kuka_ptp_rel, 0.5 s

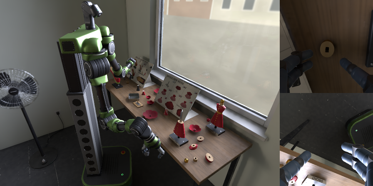R joints 51 2 120 24 -88 164, 388 -500 944, 7 15 -99, -91 42 0, 57, tips 0 -38 146, 12 36 146, -12 36 146. L joints 68 29 68 -36 -112 -61, 225 756 860, 1 14 -99, -97 -25 -5, 49, tips 0 34 146, 12 -33 147, -12 -33 147. Torso joints 643. Base. Camera 287 -1177 1737, 4 87 -49, 100 -6 -2

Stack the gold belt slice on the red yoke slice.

R: PTP_REL {A1 0.04, A2 0.02, A3 -0.05, A4 0.03, A5 0.01, A6 -0.03}
R: GRIP(57.3)
L: PTP_REL {A1 0.20, A2 2.58, A3 -10.83, A4 2.14, A5 3.37, A6 5.15}
L: GRIP(49.8)
